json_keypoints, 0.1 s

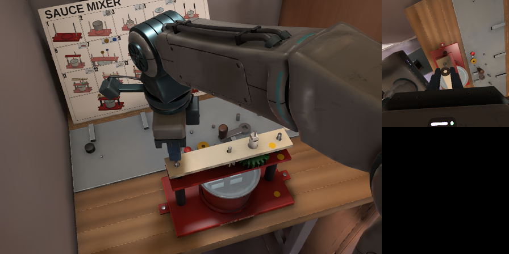R 412 84 1098, 0 0 -100, 91 -41 0, 22. Camera 60 196 1599, 59 -24 -77, -42 -91 -4
{"arm": {"points": [412.4, 84.1, 1218.3, 392.7, 92.6, 1098.3, 431.3, 75.2, 1098.2]}}

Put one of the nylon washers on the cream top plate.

{"arm": {"points": [412.6, 84.2, 1198.7, 393.9, 92.2, 1078.7, 430.3, 75.9, 1078.6]}}
